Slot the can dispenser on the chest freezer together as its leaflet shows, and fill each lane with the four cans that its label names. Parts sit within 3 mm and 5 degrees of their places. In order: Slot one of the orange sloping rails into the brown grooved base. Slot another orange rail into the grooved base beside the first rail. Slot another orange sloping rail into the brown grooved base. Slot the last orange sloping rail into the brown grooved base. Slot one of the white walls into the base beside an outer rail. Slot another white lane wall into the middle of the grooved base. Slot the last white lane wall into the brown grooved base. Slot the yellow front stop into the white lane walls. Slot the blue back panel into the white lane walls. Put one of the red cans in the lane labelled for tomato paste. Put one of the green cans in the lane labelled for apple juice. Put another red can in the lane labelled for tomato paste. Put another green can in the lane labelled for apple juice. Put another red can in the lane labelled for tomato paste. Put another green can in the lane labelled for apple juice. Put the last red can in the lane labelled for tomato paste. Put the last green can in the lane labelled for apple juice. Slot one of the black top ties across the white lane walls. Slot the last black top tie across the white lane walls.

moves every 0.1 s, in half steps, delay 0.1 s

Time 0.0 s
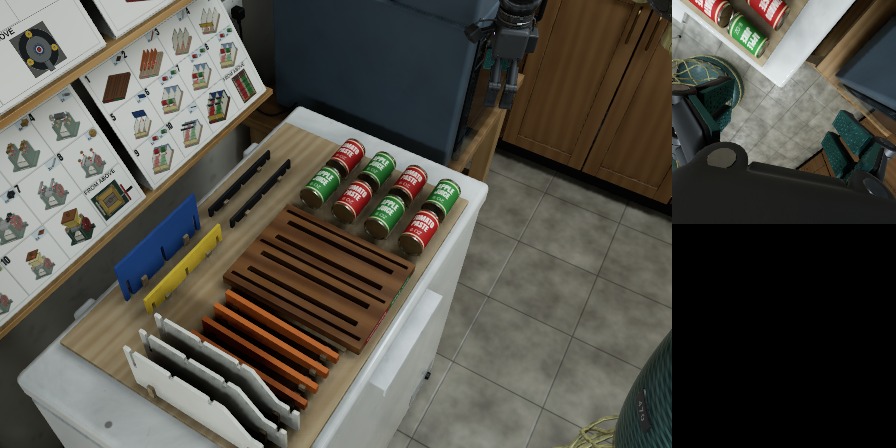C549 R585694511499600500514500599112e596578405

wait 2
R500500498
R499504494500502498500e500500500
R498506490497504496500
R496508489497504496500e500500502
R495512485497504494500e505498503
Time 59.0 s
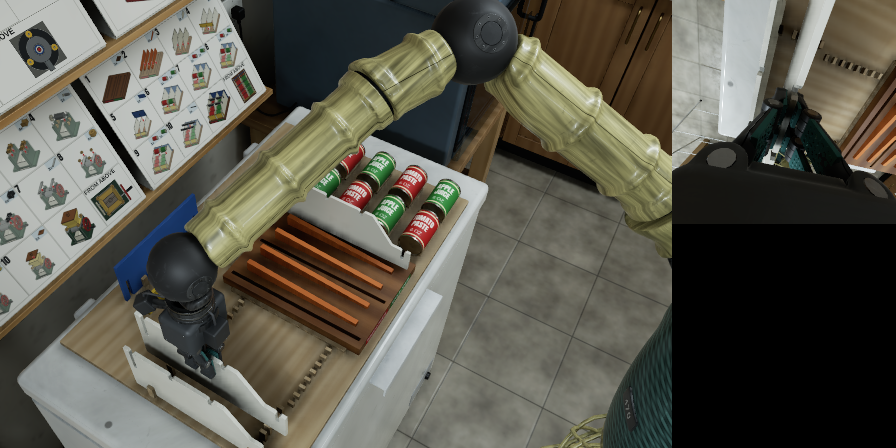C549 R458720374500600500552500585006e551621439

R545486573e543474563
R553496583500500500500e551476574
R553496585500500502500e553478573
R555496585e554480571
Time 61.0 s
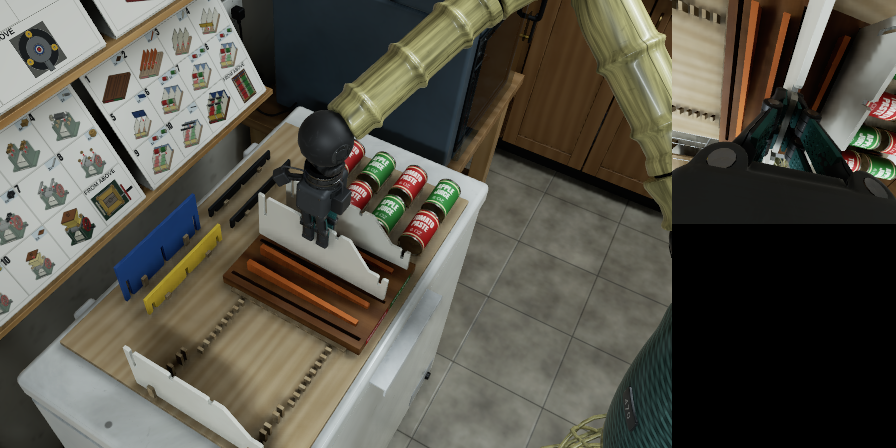C549 R500725440496600502553500585006e596615493

hold
hold
hold
R500498498
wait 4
R500504498498498500500
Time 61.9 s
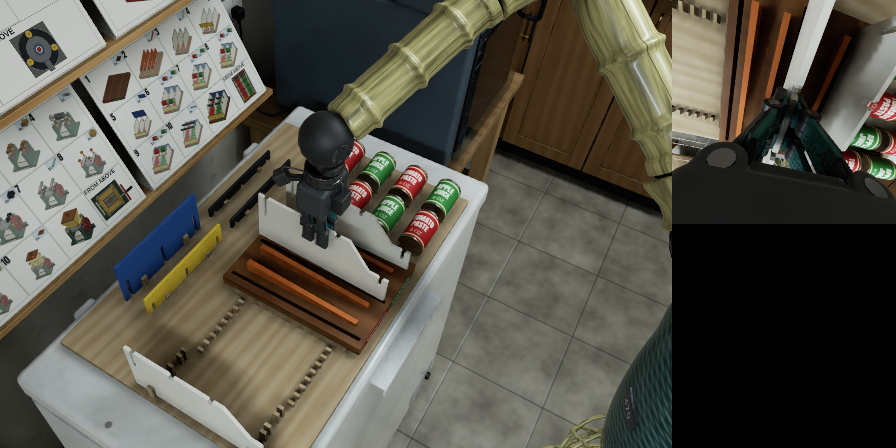C549 R500725440496600502553500585006e596615493

R500510498
R500512500
R502510500
R502506498
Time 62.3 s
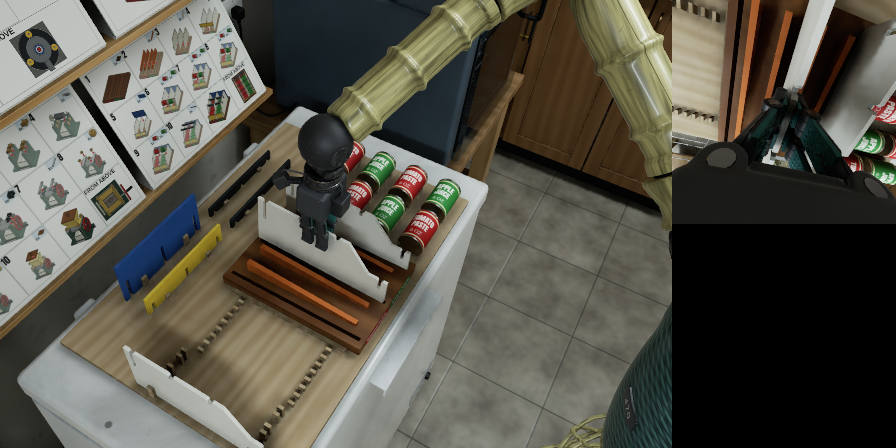C549 R500727440496600501552501586006e596616494

R504506497
R506506497
R506506497
R502506498
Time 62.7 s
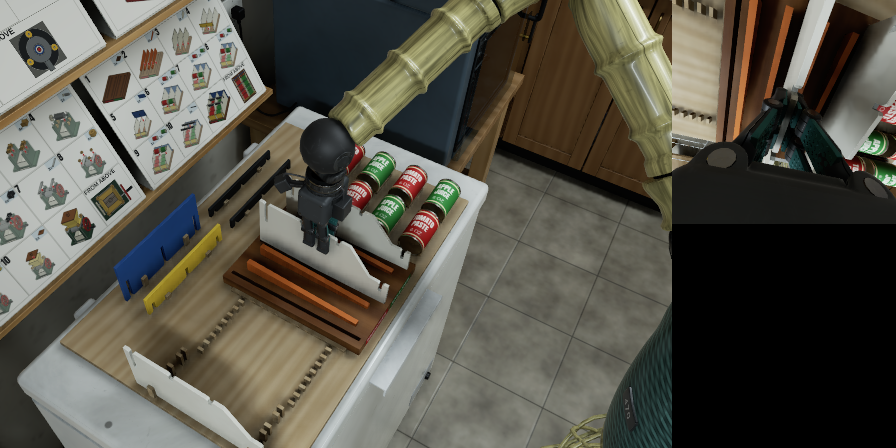C549 R501728440496600502552501585006e595616494

R500508498497500496500
R498510500497500494500
R498510500497500494500
R498508500497500496500
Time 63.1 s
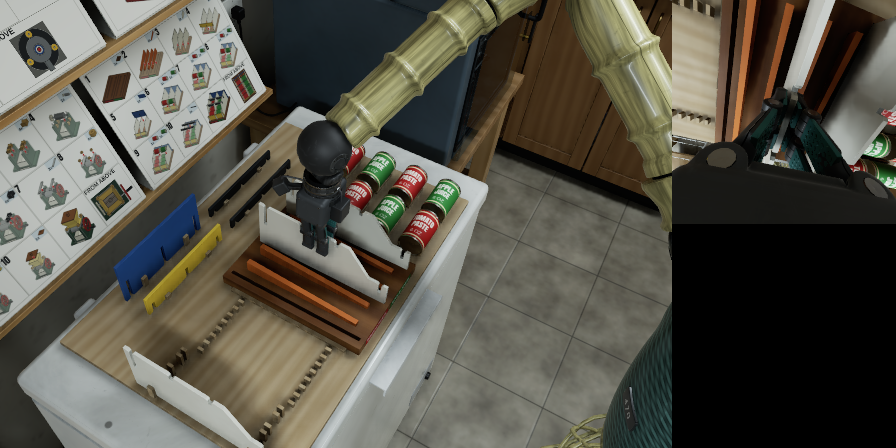C549 R500730440498600500552501586006e594617494

R498506500
R498504498500500498500
R500502498
hold
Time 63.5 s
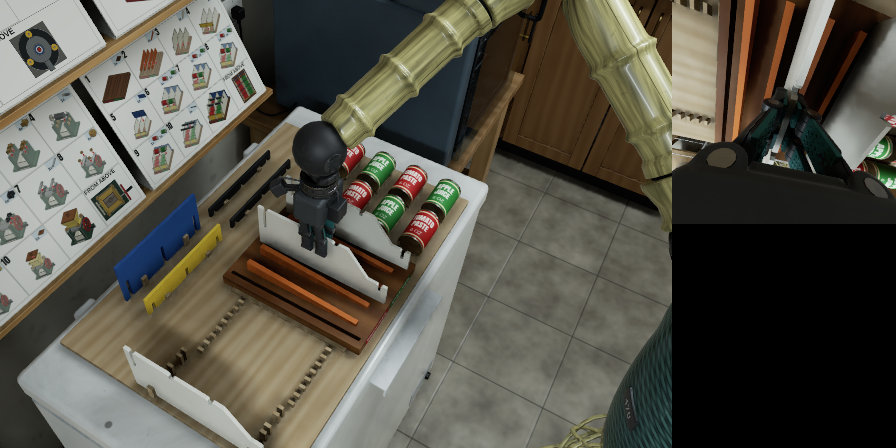C549 R500731440500600500552501585006e593619494

hold
R500498500
hold
hold
hold
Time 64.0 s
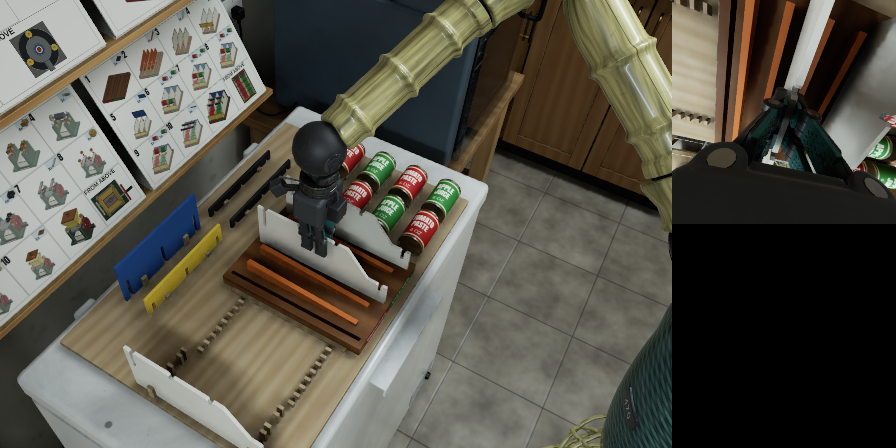C549 R500731440500600499552501586006e593619494

R500500498500500500514
hold
hold
hold
hold
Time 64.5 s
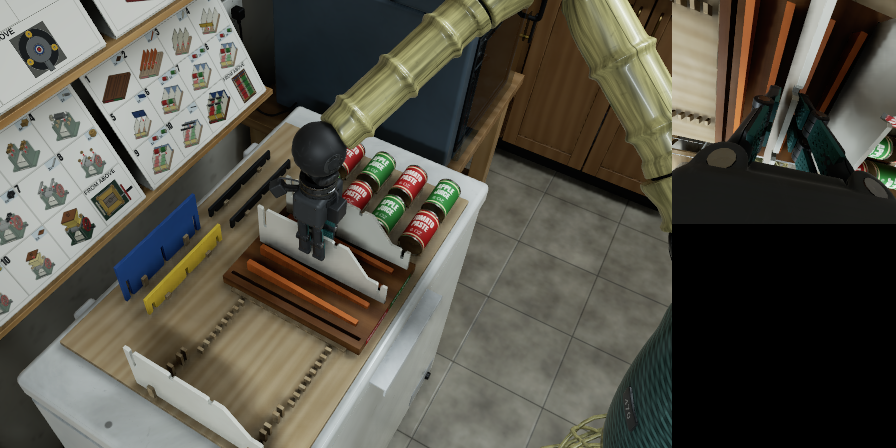C549 R499731440500600499552501586020e592619494

hold
R500480500
R500460500
R502444498e521484502
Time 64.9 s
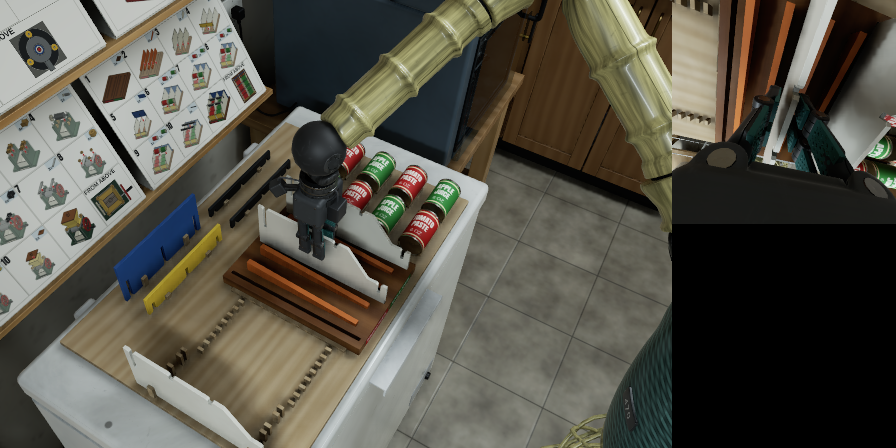C549 R499731440500600499552501586020e593618494

R501438496e523484502
R497440493e515482495
R492450481
R483470452
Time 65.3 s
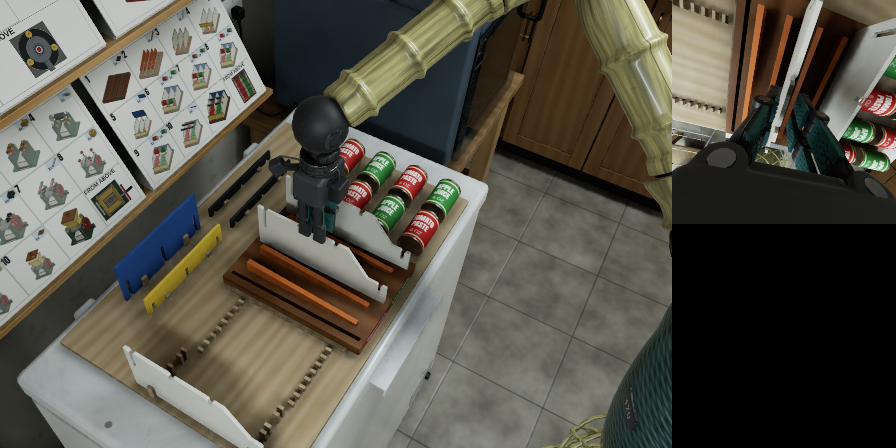C549 R499717440499600499552501586020e597614493

R473488426e456484451
R466502409e442488442
R463504403e439490436
R463506403e438492433
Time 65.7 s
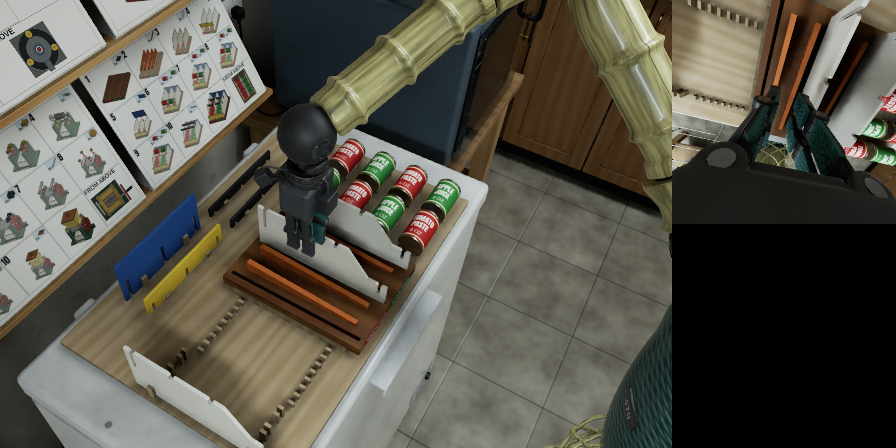C549 R494714425500600500552500586020e589611484

R463506401e440496432
R463506401e442498432
R465506403e446500429
R465504401e448504429
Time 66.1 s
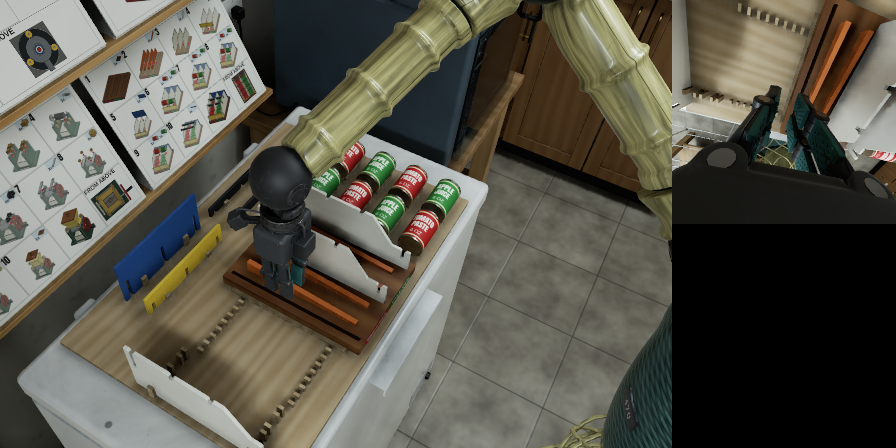C549 R487715407500600500552500586020e576609468

R463504401e447508427
R463504401e449508426
R465506403e453512424
R465506403e455514423
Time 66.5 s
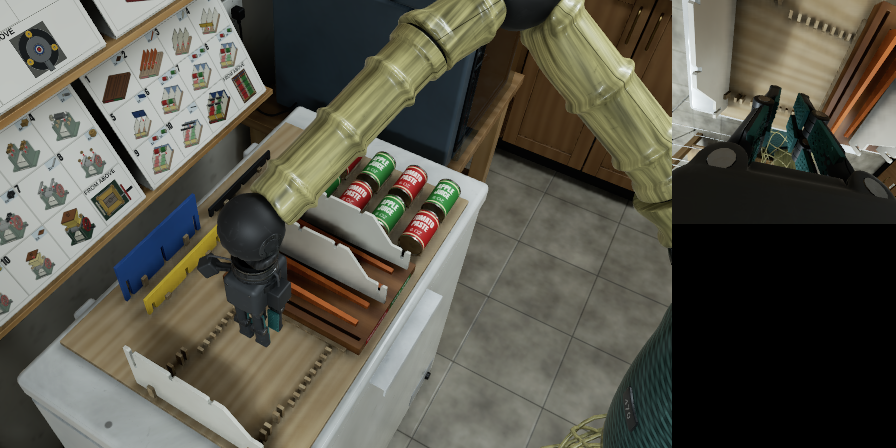C549 R478716383500600500552500586020e564611452

R465506405e457518425
R468504417500500502500e465516433
R475504434e471516446
R483504454
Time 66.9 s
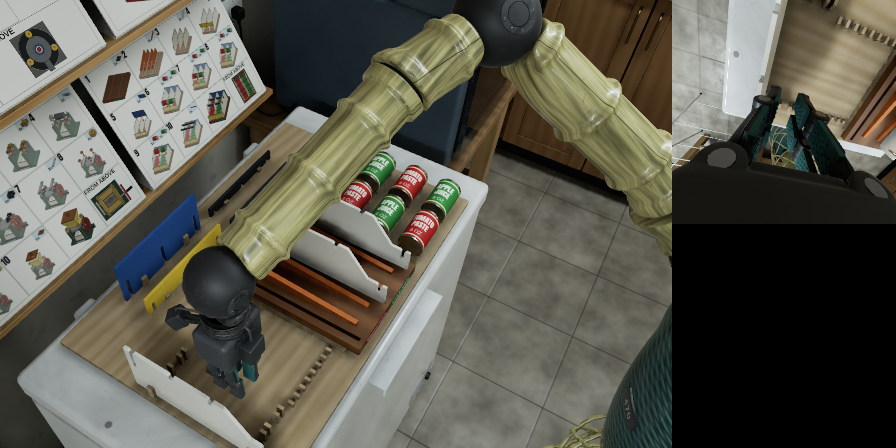C549 R470717363500600500552500586020e555614435

R490504469
R495502487
R499500496
hold
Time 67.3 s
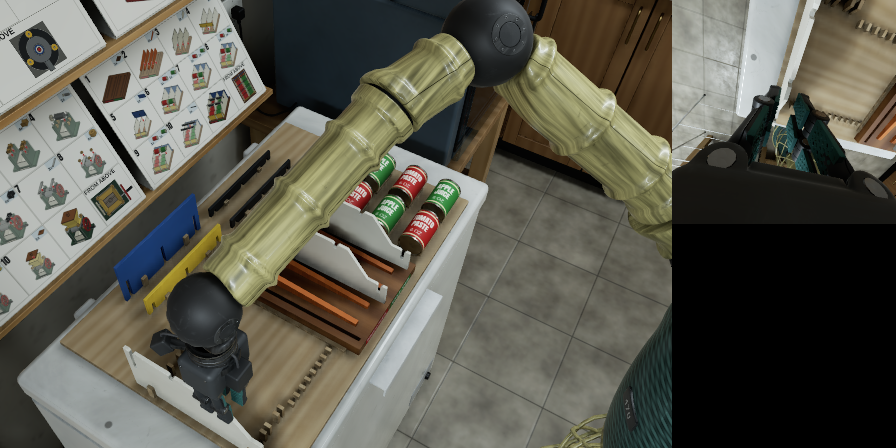C549 R468718356500600500552500585020e552616429

hold
hold
R487508507
R471518518
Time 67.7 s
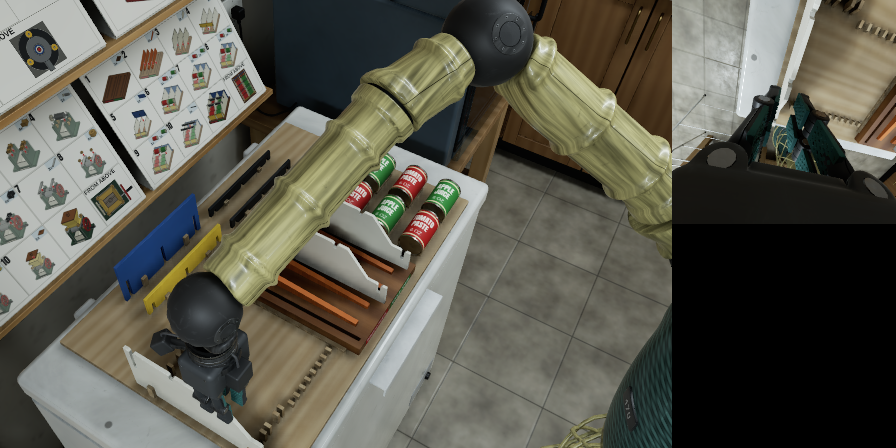C549 R468718356500600500552500585020e552616429

R451530530
R440536536e471548506
R447542533
R462542524
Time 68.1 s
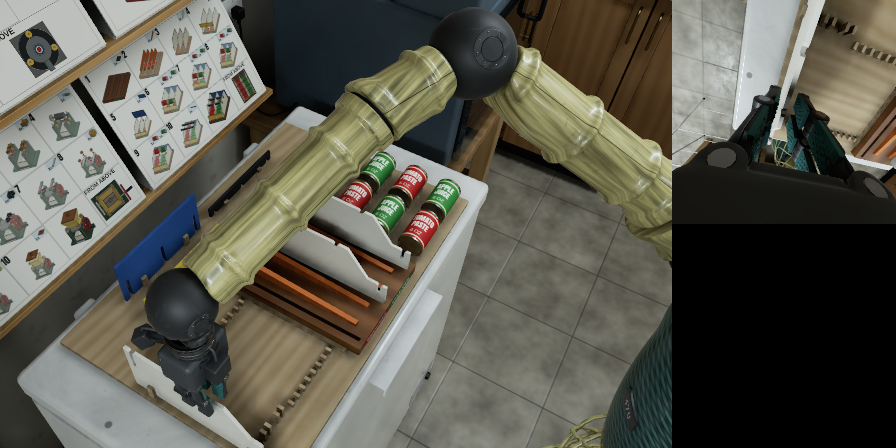C549 R460722360500600500552500586020e547623430

R482536512
R494532503
R498520500
R500508500
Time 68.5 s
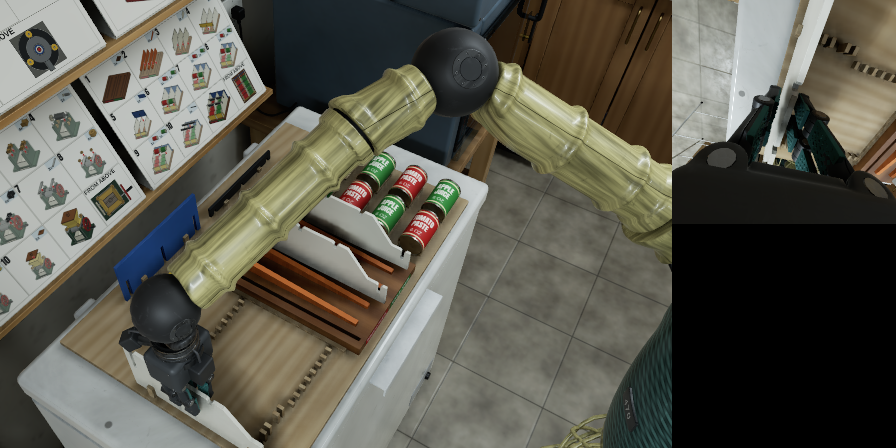C549 R453732365500600500552500585020e544629429

R502502500
hold
hold
R500500500500500500480
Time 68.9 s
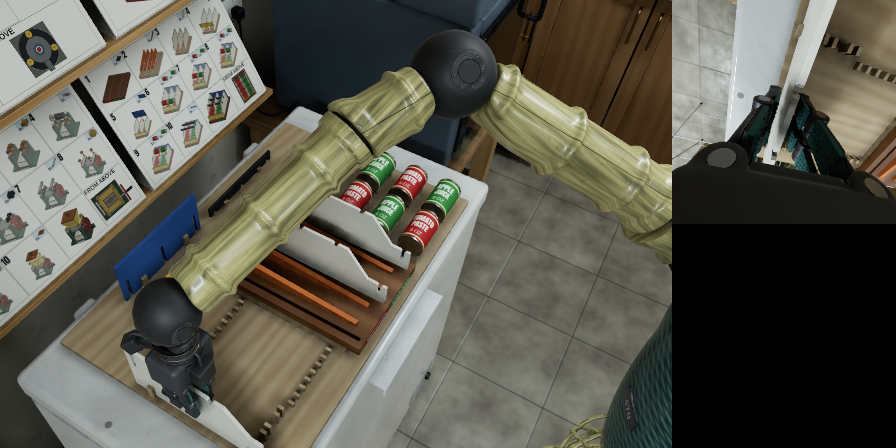C549 R453733365500600500552500585020e543629429

hold
hold
hold
hold
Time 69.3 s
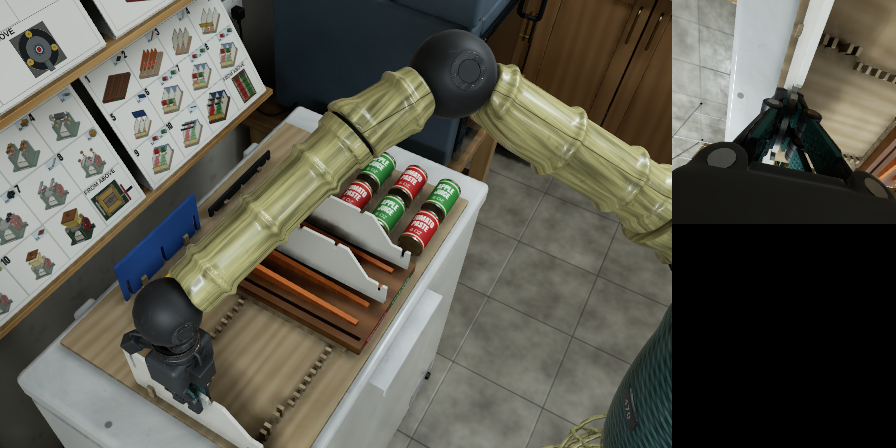C549 R453733365499600500552500585006e543629429

hold
R500480500
R500460500e507488505
R500442500e511482506
R502438502e513478506
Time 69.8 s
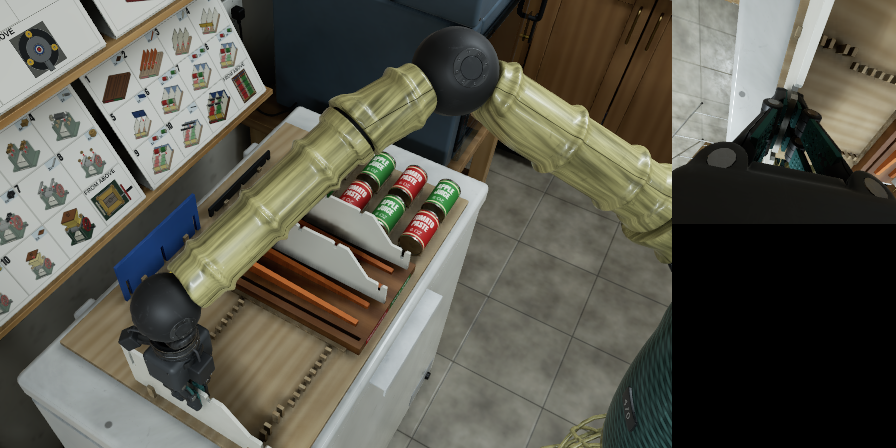C549 R453729365500600500552500585006e544628430

R508446511
R517460523
R530478549
R544494571e537472564
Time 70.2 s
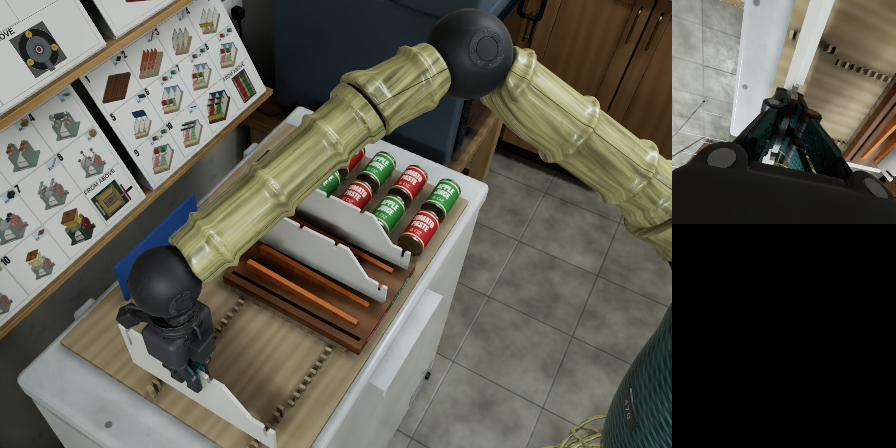C549 R455718367499600500552500586006e548622433

R552502582500500502500e543474575
R555504585e547474576
R555504583502500500500e549478572
R553504585502500500500e550482570
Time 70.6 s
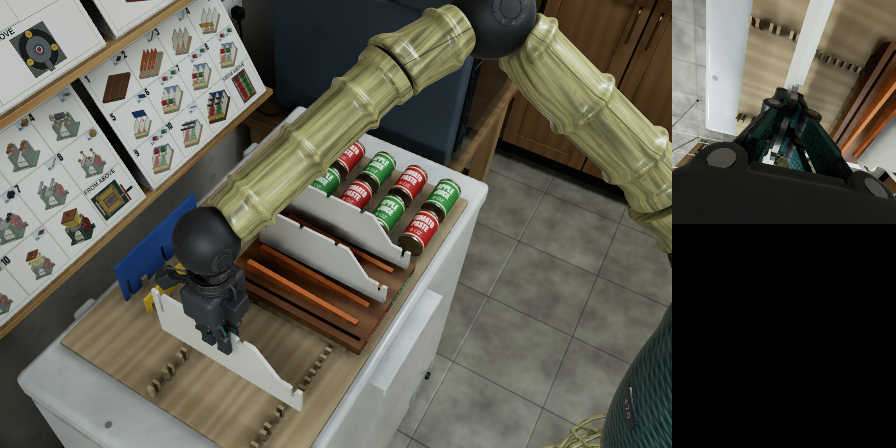C549 R465718384498600500552501585006e558616448

R555504585502500502500e552484569
R555504585e554486569
R555504583e556488567
R550506580500500500500e553492563
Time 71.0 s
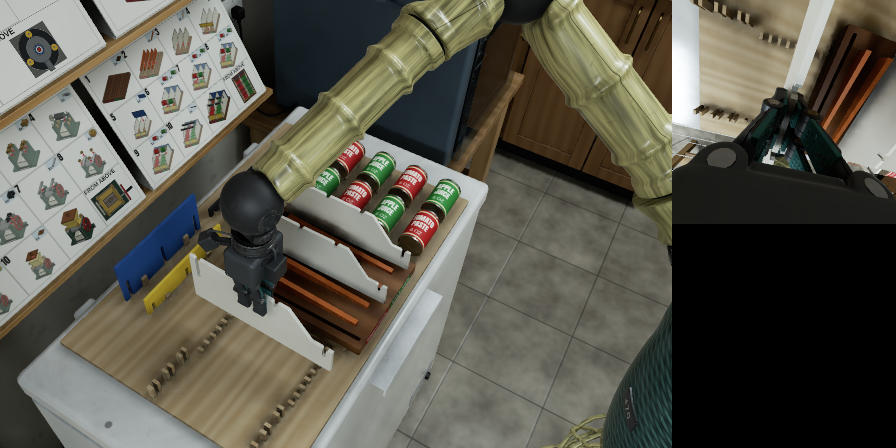C549 R477719403496600501552501586006e569612464

R542508569e547496552
R535512554502502500500e534502540
R523516532
R511518514502500500500
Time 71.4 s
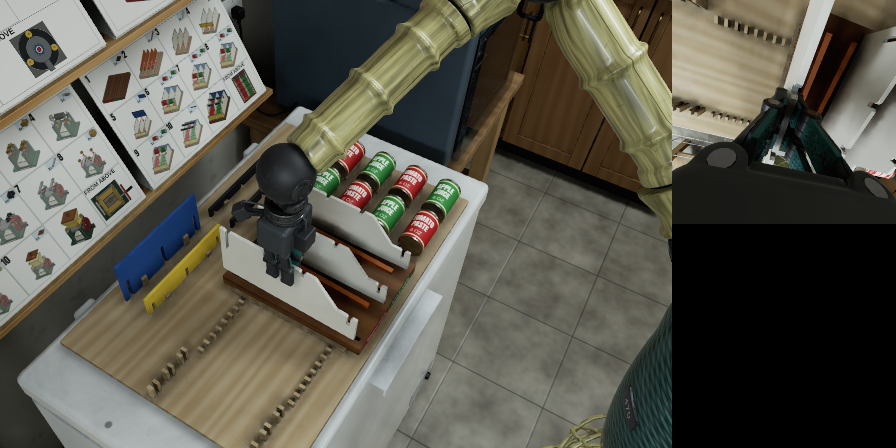C549 R486722418496600501552501585006e580612476

hold
R502504500
hold
hold
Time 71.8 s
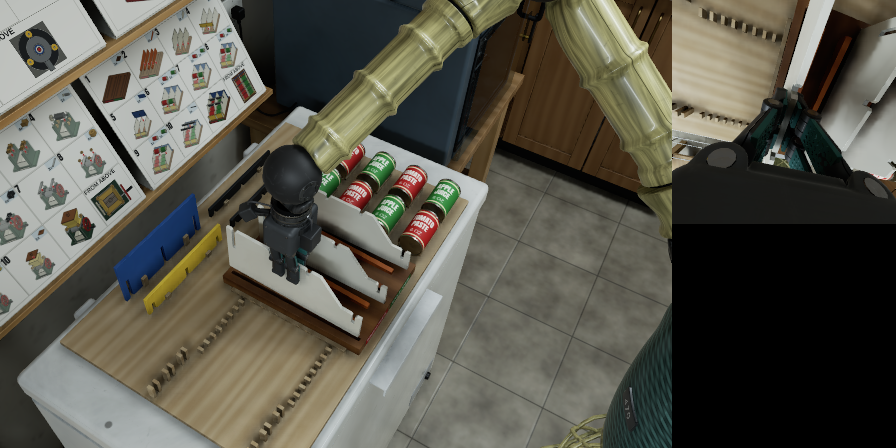C549 R488724420496600502552500585006e580612477

hold
R500504500498500502500
R500508500
R502510500
R500508498
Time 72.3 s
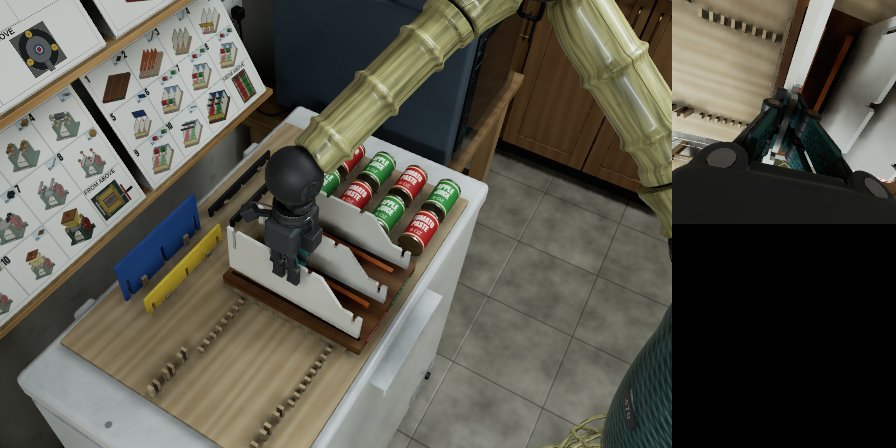C549 R488725420495600501552502585006e580613478

R500508498
R502508498
R504508497
R505504495
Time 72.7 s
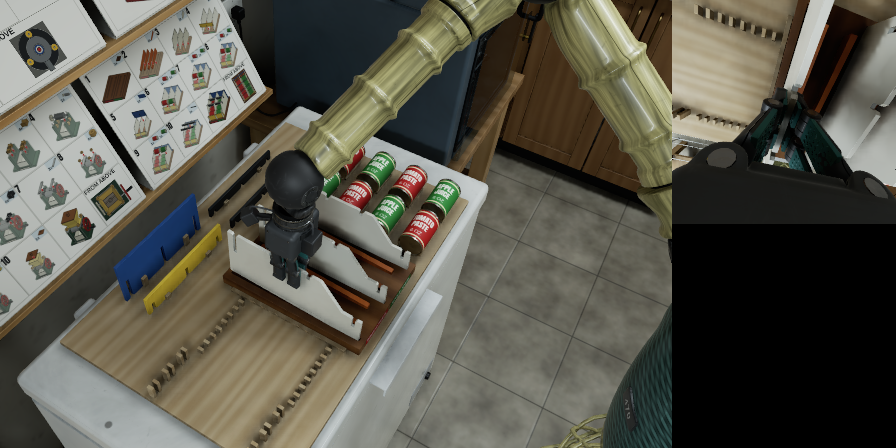C549 R488728420495600501552502585006e580613477

R504506497500500498500
R502508500497500496500
R500510500
R498510500497500494500
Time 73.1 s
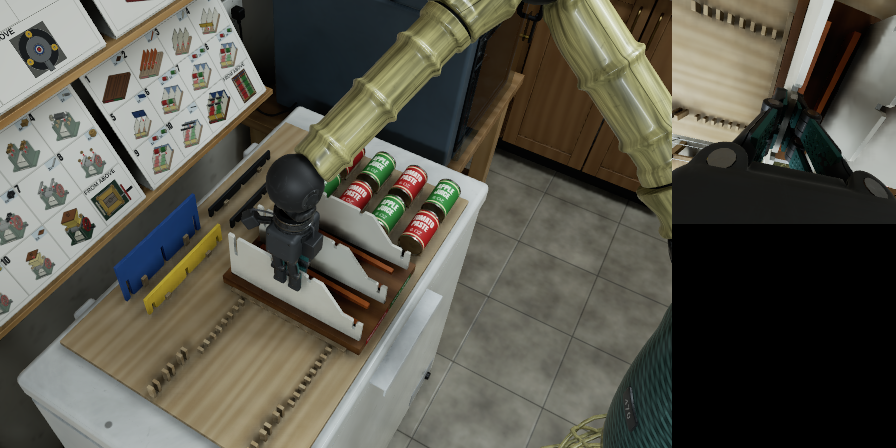C549 R488729420496600501552502585006e579614477

R498508500
R498508500497500496500e494516509
R498504500
hold
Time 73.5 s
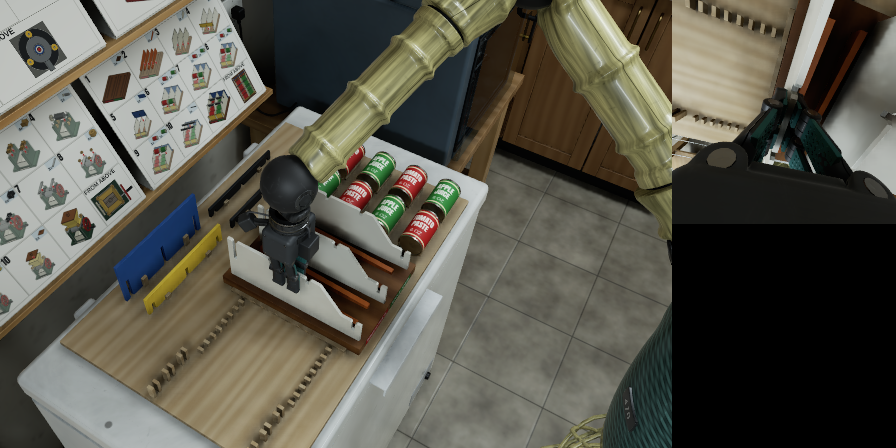C549 R488731420498600499552502585006e577616478

hold
R500500498500500500514
hold
hold
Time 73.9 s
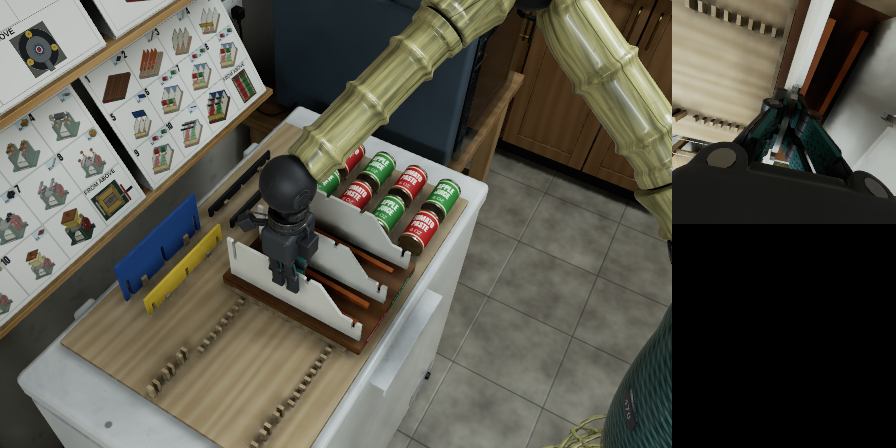C549 R488731420499600499552502585011e577617479

hold
hold
hold
R500480500
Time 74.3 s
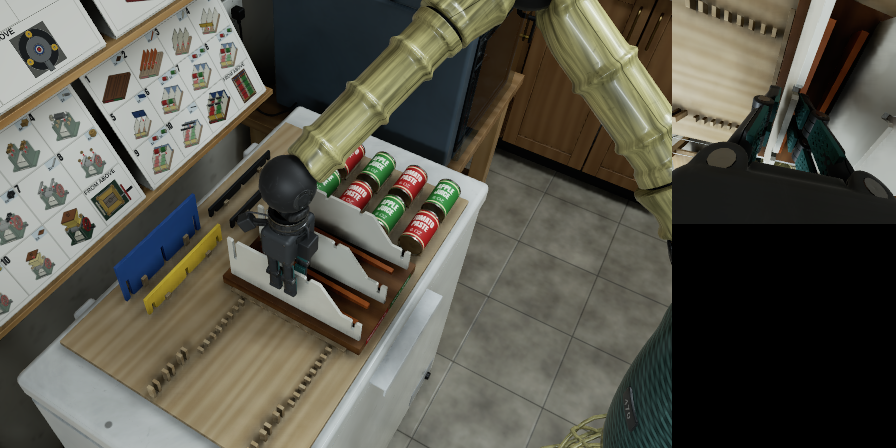C549 R488731420499600498552502585020e577617479

R500458500
R502442500e521480502
R500438498e521482504
R493440503502494500500e515488503
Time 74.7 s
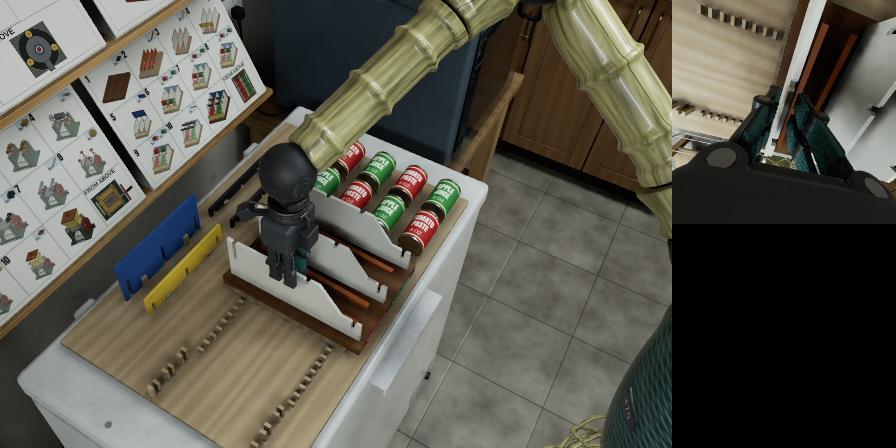C549 R488724420498600498552502585020e580614479

R485448509502484500500
R476470513500476500500
R467488519500468500500
R463500521500466498500
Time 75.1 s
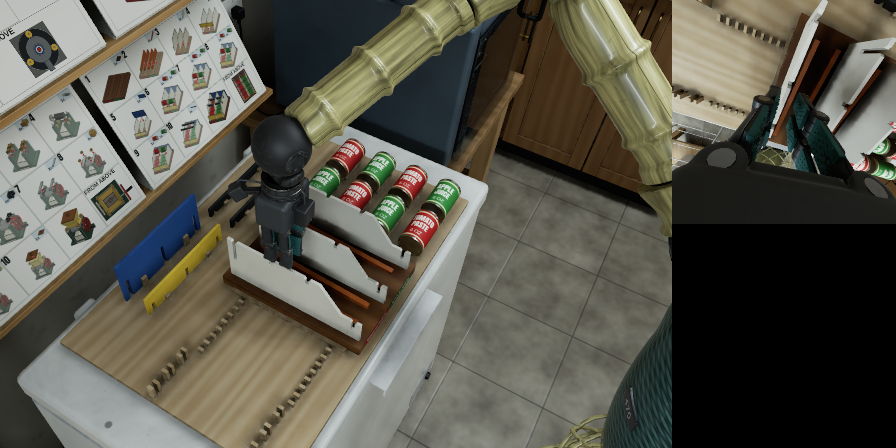C549 R485714421498600499545502589020e582613480

R463502519500466498500e480530510
R465504519502464500500e480532510
R465504521502464502500
R465502519500464502500
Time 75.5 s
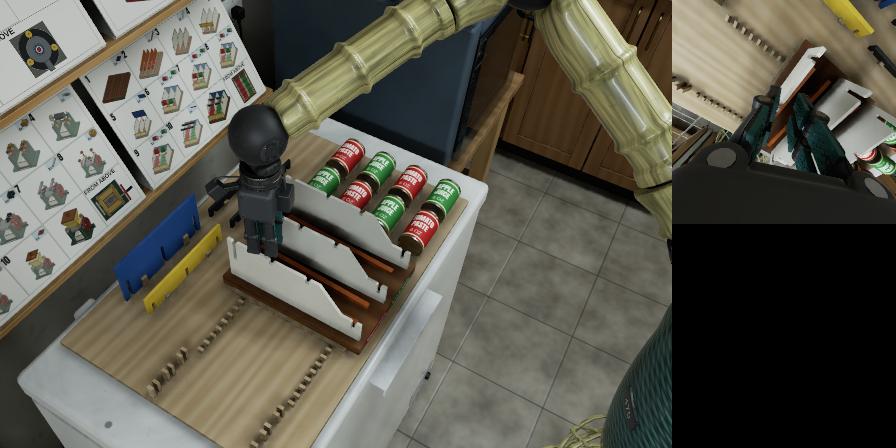C549 R477713427500600499517501598020e578620482

R465502519500466500500
R465502519500466500500
R465502519500464500500
R465502521502464502500e482528503
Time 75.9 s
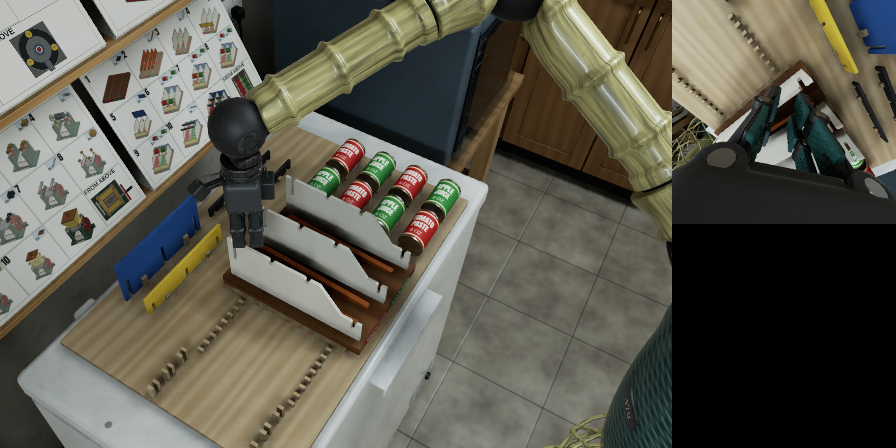C549 R469714431500600498491502600020e574625482

R465502521502466502500
R465502519500466500500
R465502519500464500500
R465504519500464500500
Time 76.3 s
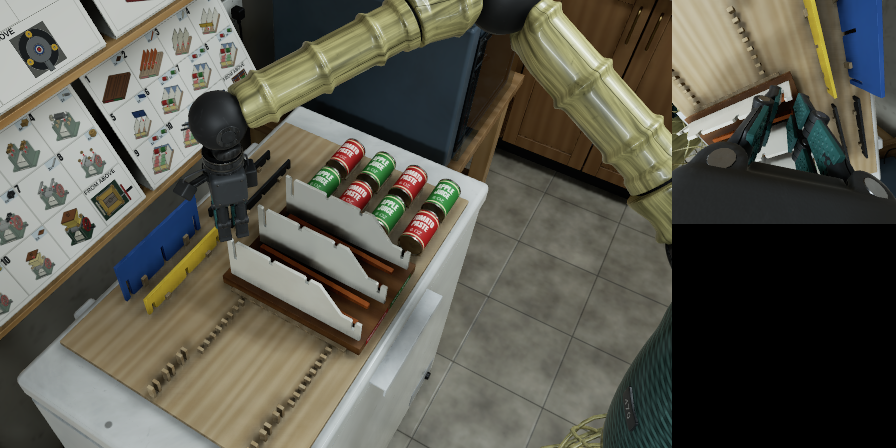C549 R462714435500600499468501595020e569631482

R465506519500466500500
R465512521502466502500e479528496
R465518521502464502500e479534498
R465534521500464500500
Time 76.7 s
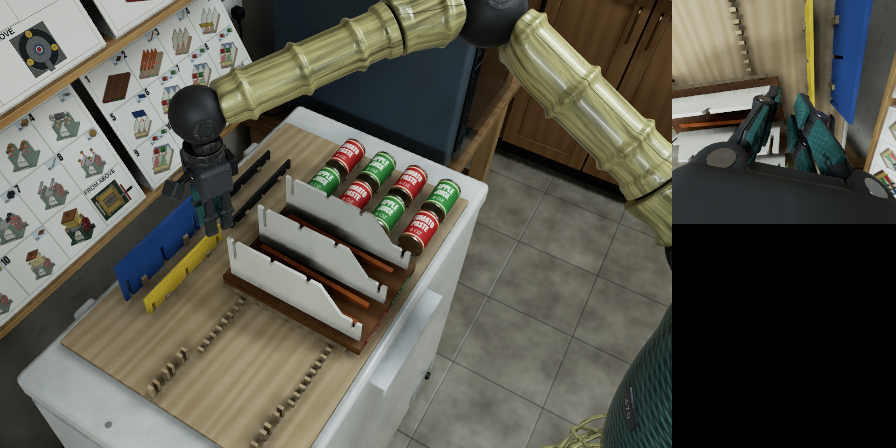C549 R454716440500600499444501583020e565636481

R465548519500466500500
R467552517500468502500
R470550516500470502500
R478538512502476502500
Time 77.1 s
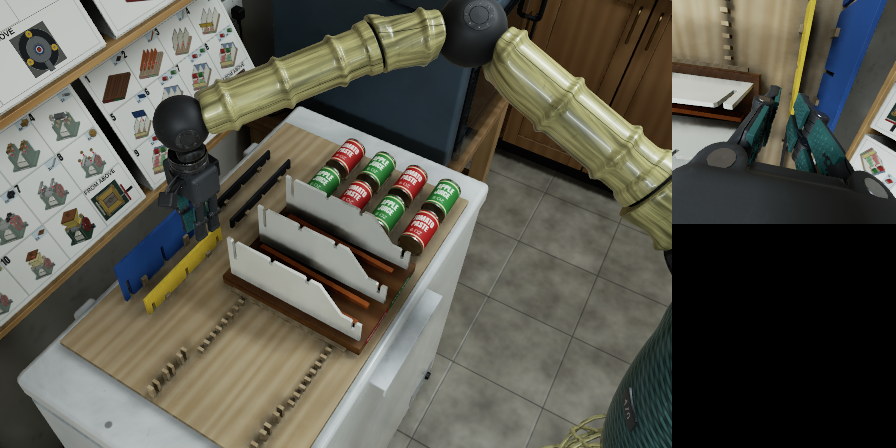C549 R446725445500600499422501563020e559645479

R485524509502484500500
R494510503
hold
R500500500500500502500
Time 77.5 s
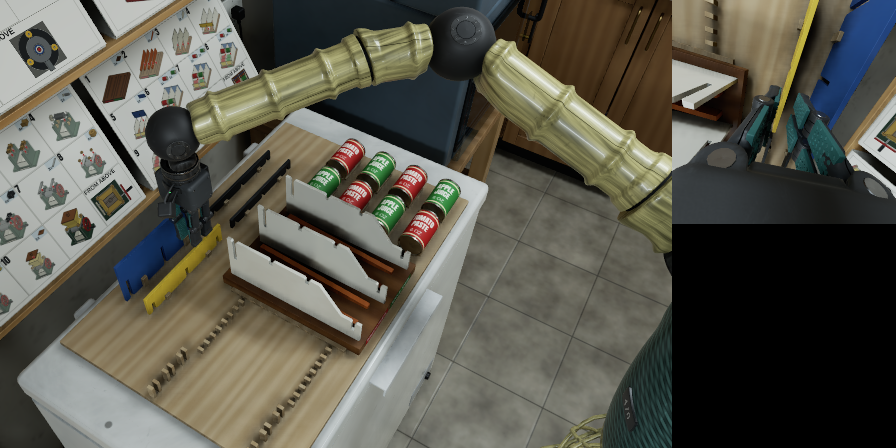C549 R442731447501600500415501552020e556649478

hold
hold
R493512485e491510494
R484526469e478520482
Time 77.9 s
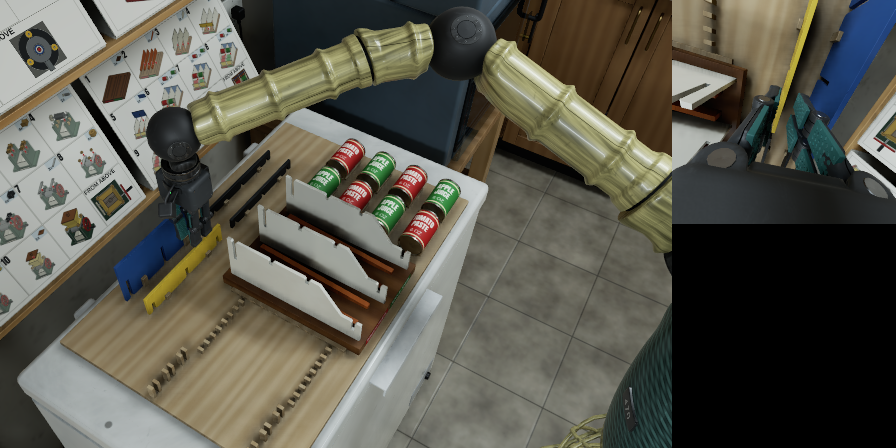C549 R442732447500600500415500552020e556649478

R476542458e470528471
R474548458
R484548472
R496538489
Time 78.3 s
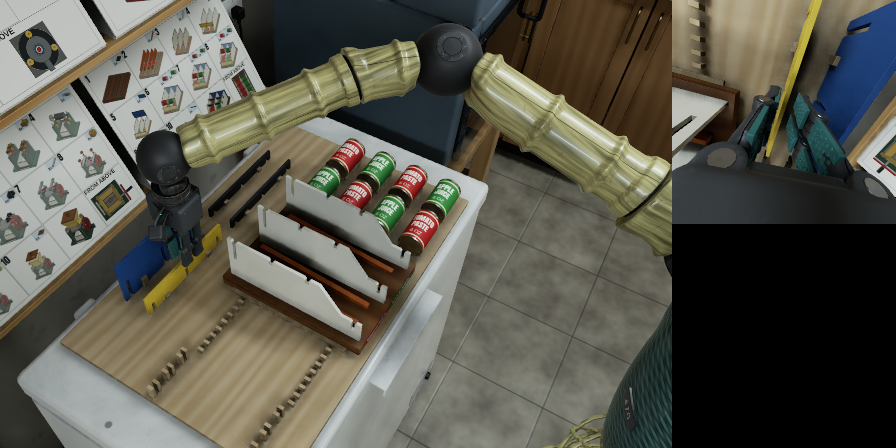C549 R438738441500600500415500552020e550655473

R500524498
R500510500
hold
R502500498
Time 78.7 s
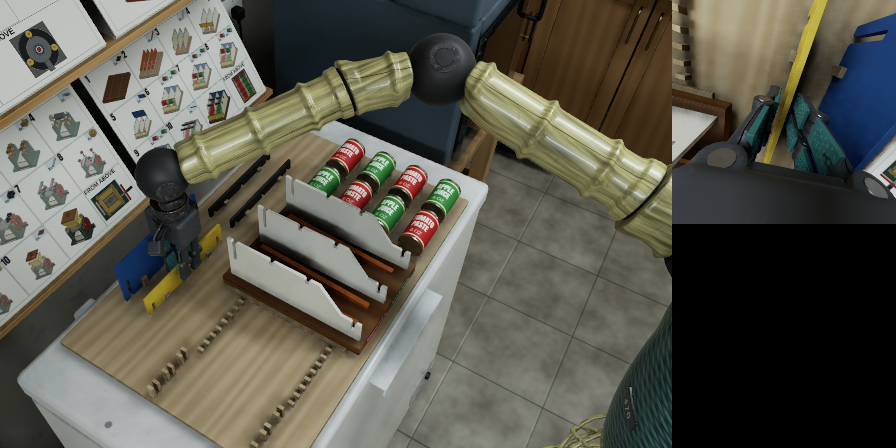C549 R437746439500600500415500552020e548657471

R502500498500498500480
R500500500
R500498500500500500500
hold
